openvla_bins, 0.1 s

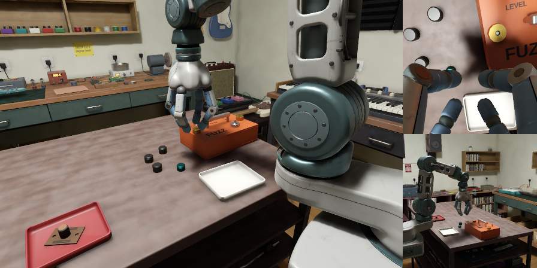R -26 -30 606, 3 91 42, 92 14 -36, 37, tips 0 -28 158, 28 0 157, 0 28 158, -28 0 157. Base. Camera 1222, -3 -91 -41

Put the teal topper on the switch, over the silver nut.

120 142 126 126 113 120 58 128 128 128 128 128 128 128 128 128 128 128 128 128 128 128
